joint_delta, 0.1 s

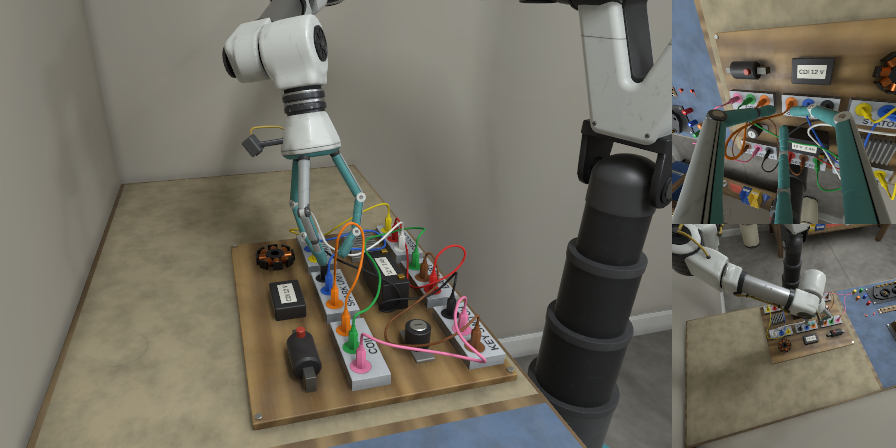R joints 89 61 -107 107 -84 61 0, 452 -174 106, 2 29 -96, -75 -63 -20, 28, tips 0 -22 199, 15 9 199, -19 11 199. Torso joints 465. Base. Camera 785 384 474, -48 -76 -44, -85 53 0

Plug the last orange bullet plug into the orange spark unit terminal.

R532506489507520515497500t500500500i500500500m500500500 T497 B500500500
